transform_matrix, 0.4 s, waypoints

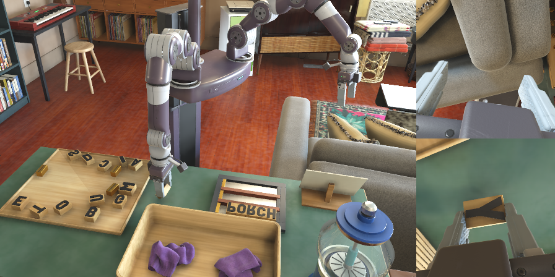R 239 -488 50, 0 5 -100, -36 93 5, 49. L 568 234 258, 16 0 -99, 0 -100 0, 94. Base. Camera 974 -1157 895, -53 66 -54, 77 64 3
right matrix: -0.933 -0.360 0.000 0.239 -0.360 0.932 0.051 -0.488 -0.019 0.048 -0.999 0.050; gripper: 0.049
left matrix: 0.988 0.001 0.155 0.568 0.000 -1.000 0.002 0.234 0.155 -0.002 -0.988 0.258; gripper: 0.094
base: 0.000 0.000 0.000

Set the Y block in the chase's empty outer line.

right matrix: -0.910 -0.322 -0.260 0.243 -0.322 0.946 -0.044 -0.487 0.260 0.043 -0.965 0.045; gripper: 0.040
left matrix: 0.988 0.000 0.155 0.568 0.000 -1.000 0.002 0.234 0.155 -0.002 -0.988 0.258
base: 0.000 0.000 0.001
